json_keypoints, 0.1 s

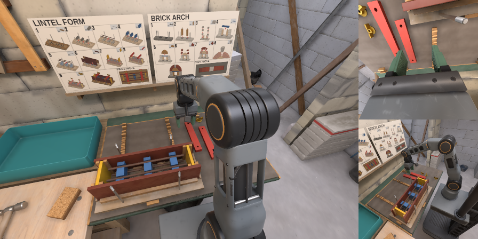R 484 23 198, -11 0 -99, -3 100 0, 57. Base. Head -12 44. Camera 21 149 677, 70 -15 -69, -21 -98 0
{"arm": {"points": [497.5, 22.9, 316.8, 485.5, -16.1, 197.5, 483.0, 61.2, 197.6]}, "base": [0.0, 0.0, 0.000], "head": [-0.209, 0.767]}

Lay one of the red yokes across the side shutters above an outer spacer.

{"arm": {"points": [505.5, -15.6, 284.4, 502.2, -55.4, 164.9, 499.0, 21.9, 164.2]}}
